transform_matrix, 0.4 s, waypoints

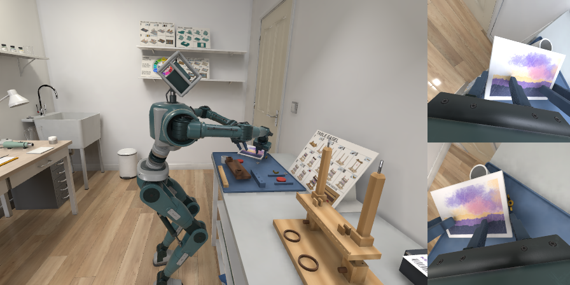R 626 38 41, 22 43 -87, 65 -73 -20, 47. L 550 167 44, 49 7 -87, 48 -85 21, 47. Base. Camera -78 -1216 514, 27 92 -28, 96 -27 3
right matrix: 0.728 0.650 0.219 0.626 0.524 -0.733 0.434 0.038 0.442 -0.201 -0.874 0.041; gripper: 0.047
left matrix: 0.726 0.483 0.489 0.550 0.521 -0.851 0.066 0.167 0.448 0.207 -0.869 0.044; gripper: 0.047
base: 0.000 0.000 0.000

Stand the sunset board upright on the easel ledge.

right matrix: 0.724 0.656 0.212 0.626 0.526 -0.724 0.446 0.039 0.447 -0.212 -0.869 0.038; gripper: 0.046
left matrix: 0.724 0.482 0.493 0.549 0.525 -0.849 0.059 0.168 0.447 0.216 -0.868 0.041; gripper: 0.046
